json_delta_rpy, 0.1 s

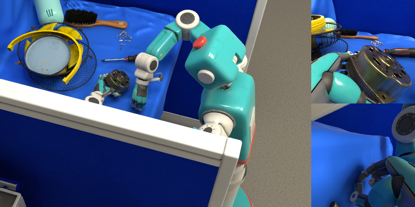R 349 -11 2, 31 12 -94, -37 93 0, 0, tips 10 22 72, 12 35 73, 4 29 45, -6 27 40, -14 27 36. L 445 -48 41, -53 -65 -54, -71 69 -14, 63, tips 10 12 79, 14 -75 79, 3 -75 81, -9 -73 79, -19 -67 69. Camera 67 981 1457, 12 -57 -81, -96 -27 4

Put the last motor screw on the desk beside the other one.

{"right": {"position": {"x": 0.4, "y": 0.1, "z": -0.5}}, "left": {"grip": 0.98}}
